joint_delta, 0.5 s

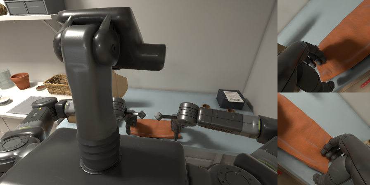R joints 90 53 -89 131 47 -78 75, 449 -150 25, 0 0 -100, 99 13 0, 48, tips 15 15 125, 21 78 126, 4 78 125, -12 79 121, -28 81 109. L joints 84 34 -82 126 43 -92 81, 446 63 27, 0 1 -100, -99 11 0, 48, tips 15 -15 125, 21 -78 125, 4 -78 126, -13 -79 121, -27 -81 109. Torso joints 190. Base. Camera -105 -104 567, 84 19 -50, 19 -98 -4

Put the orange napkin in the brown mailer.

R538505531500560482473501t500500500i500500500m500500500r499500500l500500500 L545511533482590580356499t500501500i500500500m500499500r500500500l500500500 B500500500
